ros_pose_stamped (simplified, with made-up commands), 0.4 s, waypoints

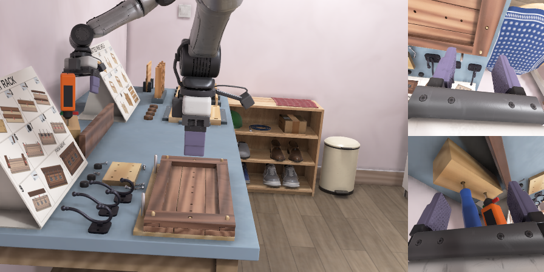R 287 -353 157, -7 35 -94, -94 29 17, 88. L -90 289 179, 0 0 -100, 0 100 0, 56. Base. Camera -96 1296 462, -1 -97 -25, -100 0 6
right_pose: {position: {x: 0.2873, y: -0.3529, z: 0.1569}, orientation: {x: -0.574, y: 0.799, z: 0.163, w: 0.076}}
right_gripper: {position: 0.0880}
left_pose: {position: {x: -0.0904, y: 0.2895, z: 0.1789}, orientation: {x: 0.001, y: 1.000, z: -0.001, w: 0.000}}
left_gripper: {position: 0.0564}
base: {forward: 0.0000, left: 0.0000, turn_left: 0.000}

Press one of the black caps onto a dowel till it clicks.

right_pose: {position: {x: 0.3319, y: -0.3680, z: 0.1446}, orientation: {x: -0.754, y: 0.614, z: 0.190, w: 0.135}}
left_pose: {position: {x: -0.0902, y: 0.2894, z: 0.1788}, orientation: {x: 0.001, y: 1.000, z: -0.001, w: 0.000}}
base: {forward: 0.0000, left: -0.0002, turn_left: 0.000}
